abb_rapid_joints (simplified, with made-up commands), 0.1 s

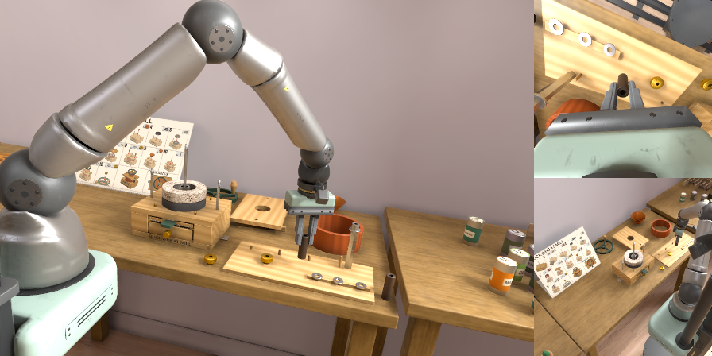R joints 66 40 20 96 -17 47 -63, 381 -434 90, 1 0 -100, -41 91 0, 20. Torso joints 516. Base. Camera -475 -470 499, 94 16 -30, 20 -98 10
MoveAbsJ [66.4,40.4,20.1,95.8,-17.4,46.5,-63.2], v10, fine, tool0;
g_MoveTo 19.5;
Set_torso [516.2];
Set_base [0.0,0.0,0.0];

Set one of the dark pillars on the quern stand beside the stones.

MoveAbsJ [64.9,34.3,20.7,103.6,-15.8,45.2,-59.7], v400, fine, tool0;
g_MoveTo 0.5;
